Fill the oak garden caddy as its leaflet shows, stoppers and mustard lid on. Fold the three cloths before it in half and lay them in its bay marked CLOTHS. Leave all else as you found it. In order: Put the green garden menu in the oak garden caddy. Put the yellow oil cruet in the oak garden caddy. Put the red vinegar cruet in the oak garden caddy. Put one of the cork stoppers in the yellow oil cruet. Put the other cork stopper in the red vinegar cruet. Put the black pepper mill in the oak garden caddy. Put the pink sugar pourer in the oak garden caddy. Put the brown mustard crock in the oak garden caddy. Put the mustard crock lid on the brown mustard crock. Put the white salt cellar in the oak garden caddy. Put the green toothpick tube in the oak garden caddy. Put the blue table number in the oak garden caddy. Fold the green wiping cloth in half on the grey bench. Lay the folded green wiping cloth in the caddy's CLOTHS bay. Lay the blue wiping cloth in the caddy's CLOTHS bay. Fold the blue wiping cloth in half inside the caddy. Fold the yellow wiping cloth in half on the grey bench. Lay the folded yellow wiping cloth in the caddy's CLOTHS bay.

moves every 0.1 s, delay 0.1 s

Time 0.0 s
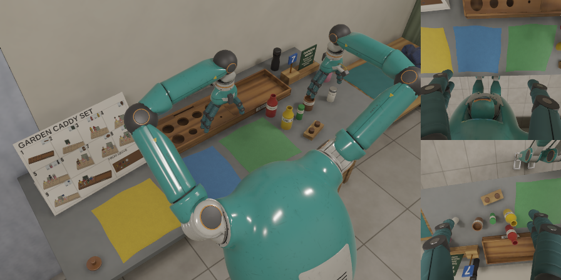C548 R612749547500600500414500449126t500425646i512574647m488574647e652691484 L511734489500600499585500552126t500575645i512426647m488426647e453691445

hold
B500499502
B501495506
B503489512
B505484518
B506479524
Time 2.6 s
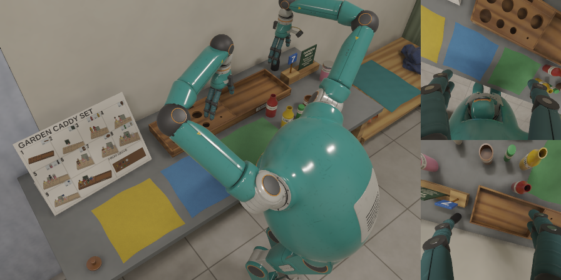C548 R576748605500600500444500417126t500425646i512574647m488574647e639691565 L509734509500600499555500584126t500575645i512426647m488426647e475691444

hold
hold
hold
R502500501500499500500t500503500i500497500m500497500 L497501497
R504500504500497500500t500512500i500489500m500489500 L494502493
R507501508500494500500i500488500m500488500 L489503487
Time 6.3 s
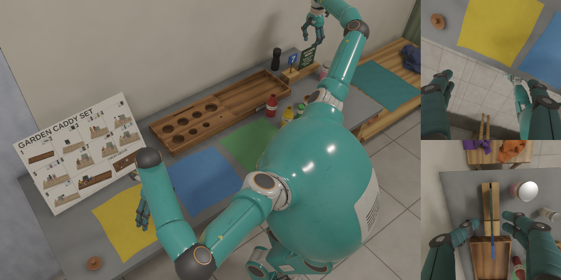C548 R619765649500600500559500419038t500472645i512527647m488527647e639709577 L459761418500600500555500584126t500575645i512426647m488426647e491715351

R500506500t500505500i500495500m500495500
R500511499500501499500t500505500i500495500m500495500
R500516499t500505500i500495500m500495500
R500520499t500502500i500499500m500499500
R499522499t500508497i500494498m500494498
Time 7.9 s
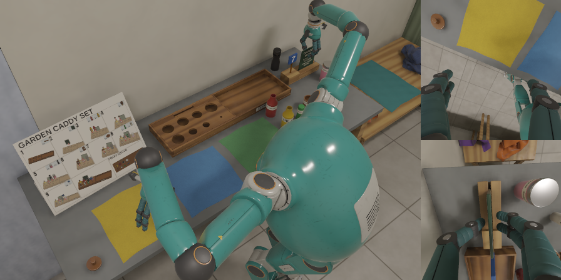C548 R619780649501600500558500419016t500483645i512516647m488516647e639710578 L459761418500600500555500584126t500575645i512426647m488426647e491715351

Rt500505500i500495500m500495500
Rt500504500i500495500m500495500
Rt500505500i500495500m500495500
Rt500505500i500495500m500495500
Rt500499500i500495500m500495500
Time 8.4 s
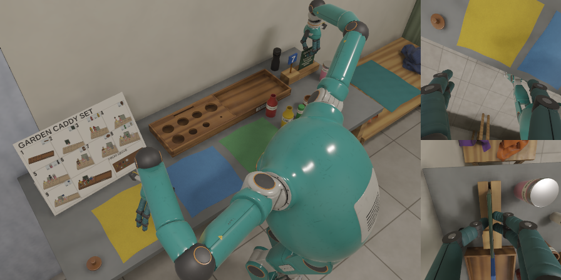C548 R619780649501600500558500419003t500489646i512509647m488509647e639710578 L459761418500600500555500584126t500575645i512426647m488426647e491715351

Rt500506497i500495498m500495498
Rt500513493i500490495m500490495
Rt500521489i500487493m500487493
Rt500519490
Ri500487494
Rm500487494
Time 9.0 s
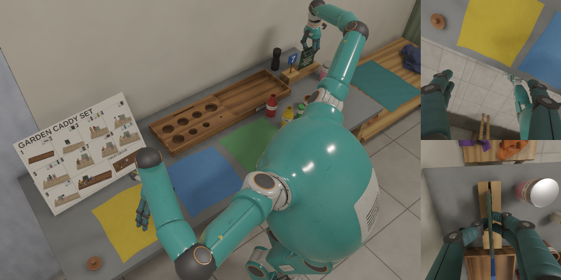C548 R619780649501600500558500419000t500491645i512507646m488507646e639710578 L459761418500600500555500584126t500575645i512426647m488426647e491715351

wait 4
R500496500
R500492500
R500485500
R500479500
R501471499
R501467496500500501500e504495495
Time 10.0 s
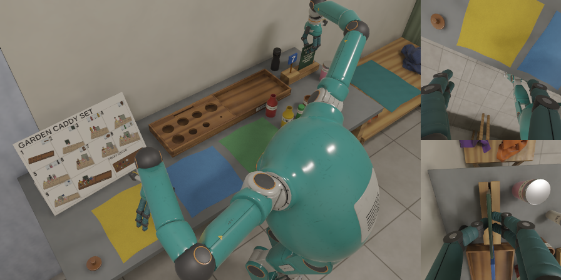C548 R619773649501600500558500419000t500491645i512507646m488507646e639708577 L459761418500600500555500584126t500575645i512426647m488426647e491715351

R503472482e512485484
R503482467
R490491463
R473497467
R463500472
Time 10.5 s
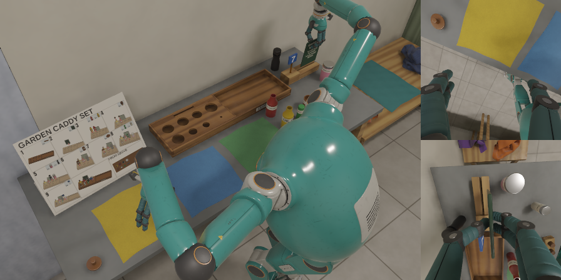C548 R616762635500600501558501419000t500491645i512507646m488507646e645698566 L459761418500600500555500584126t500575645i512426647m488426647e491715351

R460500474
R460500475
R460500475
R459501476
R458500477e494508511
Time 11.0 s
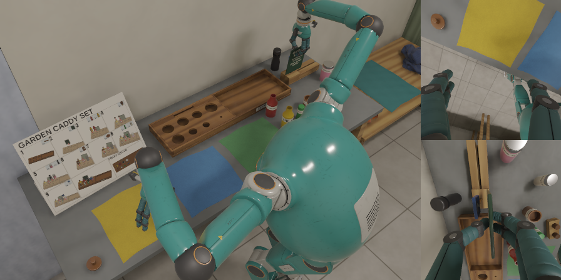C548 R595762622500600501558500419000t500491645i512507646m488507646e643696566 L459761418500600500555500584126t500575645i512426647m488426647e491715352

R458500479
R458500480
R458501480
R457501479
R457501480500501501500
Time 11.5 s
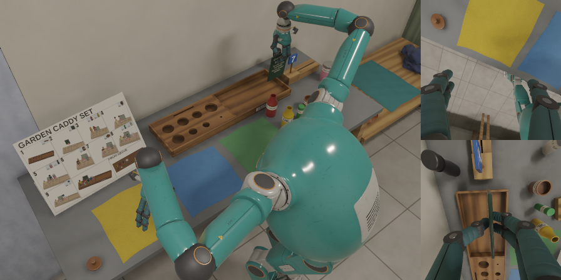C548 R572762610500600500558500419000t500491645i512507646m488507646e637706577 L459761418500600500555500584126t500575645i512426647m488426647e491715352

R457500481
R457500482e461558535
R456501481e456545526
R455501480e455523516 Le500500500
R456501480e457507511
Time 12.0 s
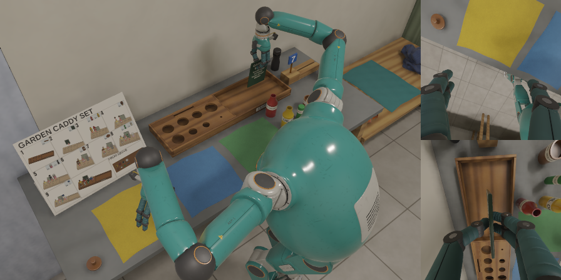C548 R549763600500600500558500418000t500491645i512507646m488507646e617729592 L459761418500600500555500584126t500575645i512426647m488426647e491715352

R457499481e459499506
R457501481e460495503
R456501481e460490500
R456501482e459493498
R457501482e459495496
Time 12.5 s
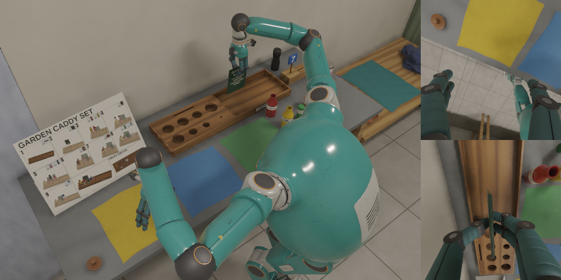C548 R526763589501600500558500418000t500491645i512507646m488507646e594727593 L459761418500600500555500584126t500575645i512426647m488426647e491714352

R457501483e460497494
R456501483e458497491
R456501483e456499488
R456501484e458493485
R456503485e460494483
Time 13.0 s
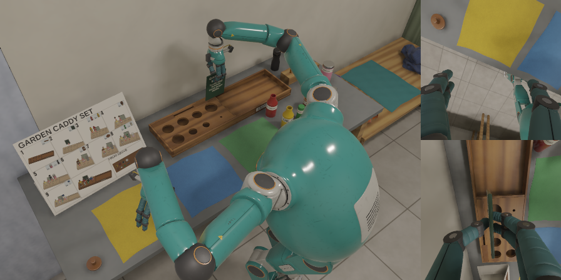C548 R502764580501600500558500418000t500491645i512507646m488507646e571725587 L459761418500600500555500584126t500575645i512426647m488426647e491714351

R456502485t500518491i500486493m500486493
R456501484
R459501486
R464502487
R470502490
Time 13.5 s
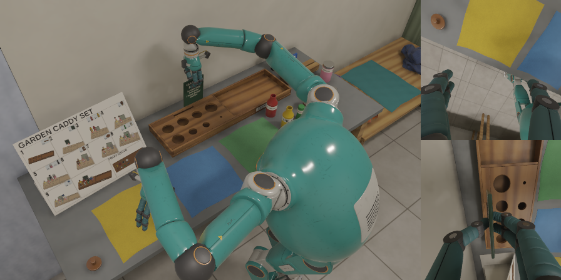C548 R479765572501600500558500418000t500491645i512507646m488507646e550724574 L459761418500600500555500584126t500575645i512426647m488426647e491715352

R477503492
R487504496
R496506499
hold
hold
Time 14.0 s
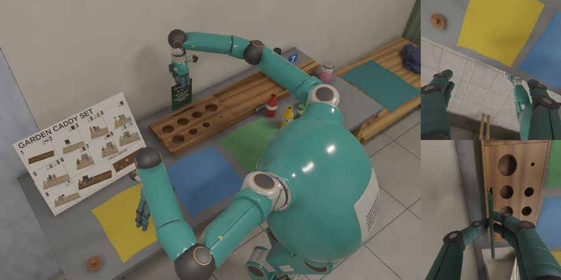C548 R471767569500600500558500418000t500491645i512507646m488507646e544725569 L459761418500600500555500584126t500575645i512426647m488426647e491715352

hold
R499500500
hold
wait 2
R500500499
R500500499499500499500
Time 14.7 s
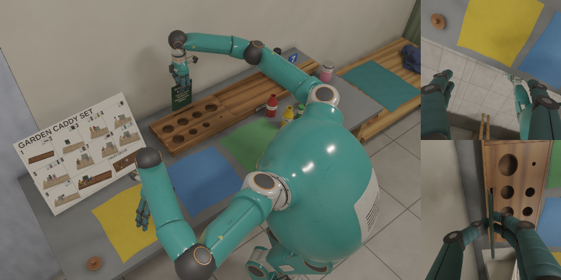C548 R471767569500600500558500418000t500491645i512507646m488507646e544725569 L459761418500600500555500584126t500575645i512426647m488426647e491715352

R500501499498500498500
R499501499498500497500
R499502498498500497500
R499502498499500497500
R499503499499500497500
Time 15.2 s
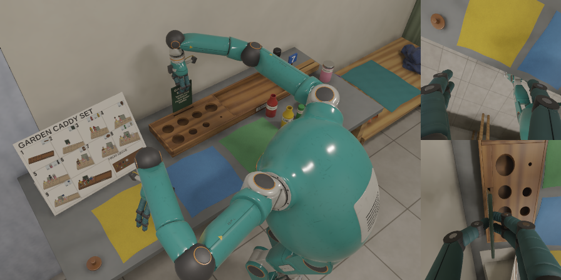C548 R470768569505600497557495418000t500491645i512507646m488507646e541725566 L459761418500600500555500584126t500575645i512426647m488426647e491715352

R500504499499500498500
R500505500
R500504500
R500503500
hold
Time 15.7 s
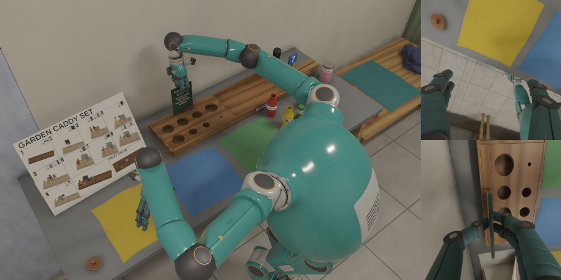C548 R470770568506600496557493418000t500491645i512507646m488507646e540726565 L459761418500600500555500584126t500575645i512426647m488426647e491715352

R500500500
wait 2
R500500500
R500501500
R501503500
R501505499
R500505499
R500505500
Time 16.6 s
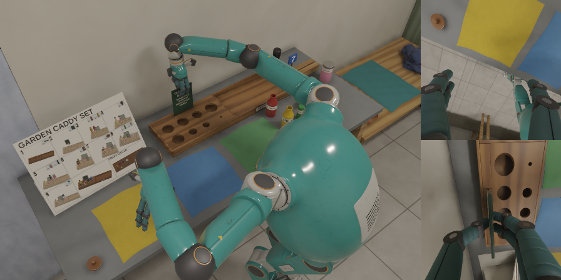C548 R471772568507600496557493418000t500491645i512507646m488507646e540727566 L459761418500600500555500584126t500575645i512426647m488426647e491715352

R500506500
R500506500
R500506500
R500505500t500517492
R500505500
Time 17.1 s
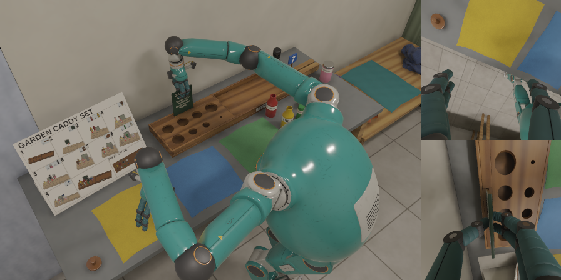C548 R470775568506600496557493418000t500491645i512507646m488507646e540729567 L459761418500600500555500584126t500575645i512426647m488426647e491715352

R500505500
R500506500
R500505501
R500505500
R500506500
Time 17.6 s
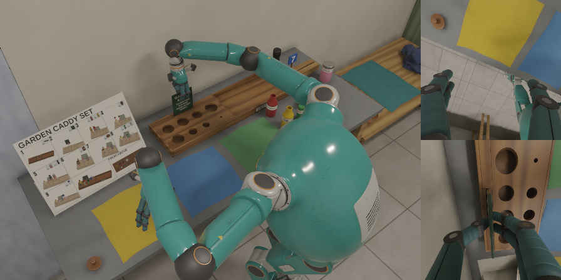C548 R470778568506600496557493418000t500491645i512507646m488507646e541730567 L459761418500600500555500584126t500575645i512426647m488426647e491715352

R500506500
R500500500
hold
hold
hold
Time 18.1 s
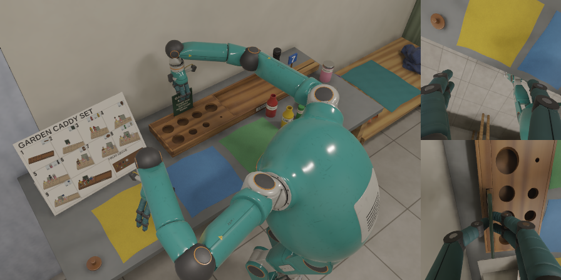C548 R470779568506600496557493418000t500491645i512507646m488507646e541731567 L459761418500600500555500584126t500575645i512426647m488426647e491715352

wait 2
Rt500513494i500489495m500489495
Rt500505498i500496498m500496498
Rt500499500i500501500m500501500
Rt500498500i500502500m500502500
R500500500t500497500i500503500m500503500
Rt500496500i500504500m500504500
Rt500487500i500512500m500512500
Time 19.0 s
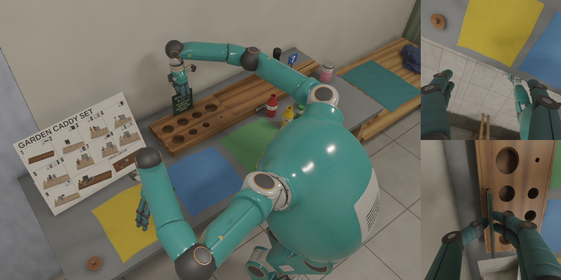C548 R470779568506600496557493418005t500488645i512510647m488510647e541731567 L459761418500600500555500584126t500575645i512426647m488426647e491715352

Rt500480500i500520500m500520500
Rt500475500i500526500m500526500
Rt500476500i500526500m500526500
hold
hold
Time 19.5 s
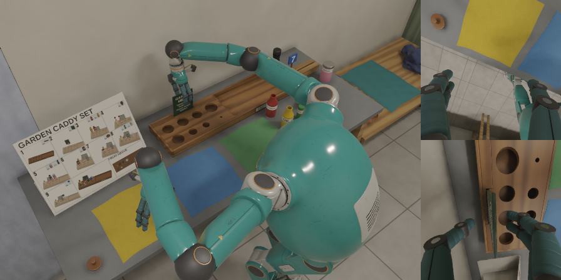C548 R470779568506600496557493418067t500457646i512541647m488541647e541731567 L459761418500600500555500584126t500575645i512426647m488426647e491715352

hold
hold
hold
hold
R500499500
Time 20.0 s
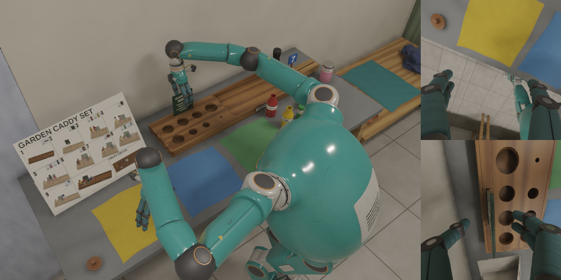C548 R470779568506600496557493418073t500454645i512545647m488545647e541731567 L459761418500600500555500584126t500575645i512426647m488426647e491715352

R500495500
R500490500
R500481500
R501473500500499500500
R511472501500496500500
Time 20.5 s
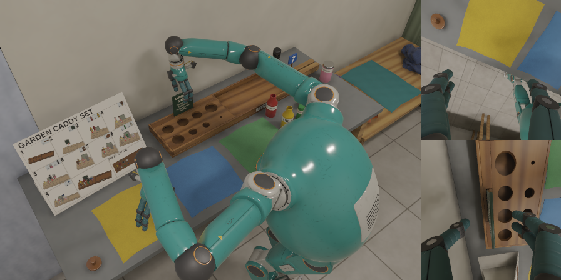C548 R471771568506600496558493419073t500454645i512545647m488545647e540727566 L459761418500600500555500584126t500575645i512426647m488426647e491715352

R522477502500493501500
R534485504500490502500e535488530
R542493504500487502500e542491533
R546497503500486501500e546497531
R546499503500486501500e543499526
